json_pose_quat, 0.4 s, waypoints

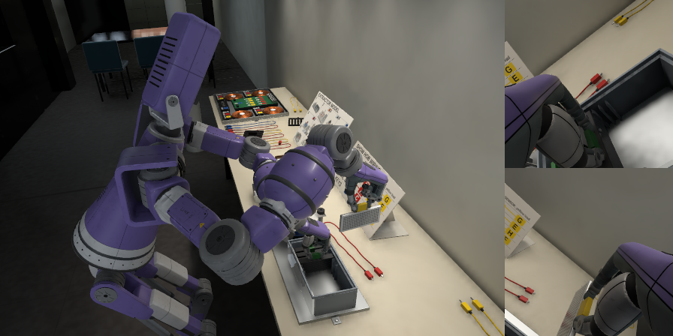R 539 -318 368, 0 0 -100, 99 15 0, 12, tips 16 27 124, 15 63 125, 7 45 63, -10 43 56. L 482 -178 95, 0 0 -100, -100 0 0, 12, tips 15 -27 124, 16 -63 126, 6 -45 62, -10 -43 56. Base. Camera 188 -968 883, 12 86 -49, 98 -18 -6
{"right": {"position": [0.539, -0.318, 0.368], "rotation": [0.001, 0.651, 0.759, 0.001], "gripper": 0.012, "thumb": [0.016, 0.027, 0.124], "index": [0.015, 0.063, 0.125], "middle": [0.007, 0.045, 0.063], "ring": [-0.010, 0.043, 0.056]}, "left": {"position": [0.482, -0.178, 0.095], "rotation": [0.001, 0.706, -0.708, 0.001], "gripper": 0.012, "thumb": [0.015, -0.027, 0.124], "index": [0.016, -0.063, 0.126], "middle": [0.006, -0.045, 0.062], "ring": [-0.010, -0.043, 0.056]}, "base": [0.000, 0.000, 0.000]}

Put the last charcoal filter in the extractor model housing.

{"right": {"position": [0.539, -0.318, 0.369], "gripper": 0.000, "thumb": [0.016, 0.038, 0.121], "index": [0.017, 0.052, 0.122]}, "left": {"position": [0.481, -0.179, 0.077], "gripper": 0.000, "thumb": [0.016, -0.038, 0.121], "index": [0.017, -0.052, 0.122]}}
